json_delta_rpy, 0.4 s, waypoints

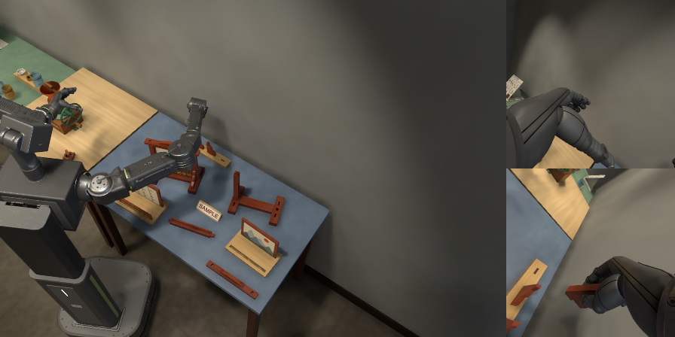R 650 -430 1050, 27 -26 -93, 71 71 1, 7, tips 13 28 104, 19 48 105, 6 48 105, -9 35 47, -18 35 43. L 440 4 1289, 56 -68 -47, -83 -50 -26, 81, tips 13 10 103, 18 -89 104, 3 -89 105, -11 -90 102, -24 -88 86. Base. Camera -706 -789 2523, 59 3 -81, 11 -99 4

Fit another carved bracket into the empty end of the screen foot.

{"right": {"position": {"x": -0.1, "y": -0.7, "z": -0.1}, "rotation": {"roll": 0.1, "pitch": -0.1, "yaw": 0.0}, "grip": 0.00, "thumb": {"thumb_x": 1.9, "thumb_y": 18.0, "thumb_z": -6.6}, "index": {"index_x": -1.1, "index_y": -10.0, "index_z": -3.4}, "middle": {"middle_x": -1.1, "middle_y": -8.1, "middle_z": -4.0}, "ring": {"ring_x": -0.2, "ring_y": 0.2, "ring_z": -0.2}, "little": {"little_x": 0.3, "little_y": 0.0, "little_z": 0.0}}, "left": {"position": {"x": -0.3, "y": -0.9, "z": 0.1}}, "base": {"forward": -26.3, "left": -83.3, "turn_left": -2.1}}
